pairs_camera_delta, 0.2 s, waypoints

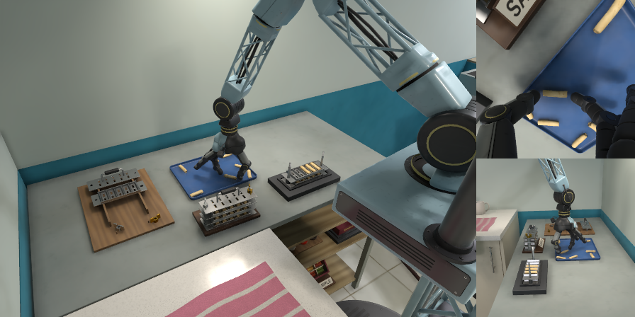R -31 52 1245, 0 83 56, -93 -20 30, 58, tips 0 -42 176, 30 125 157, 0 39 178, -30 124 157. Base. Camera 1590, 1 -83 -56

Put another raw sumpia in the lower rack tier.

position x=+0 y=+4 z=+3 rotation rx=+0.2 ry=+0.1 rz=-0.2 grip=+1 thumb thumb_x=+0 thumb_y=+0 thumb_z=+0 index index_x=+0 index_y=+0 index_z=+0 middle middle_x=+0 middle_y=+0 middle_z=+0 ring ring_x=+0 ring_y=-1 ring_z=+1 | base forward=+0 left=+0 turn_left=+0.0
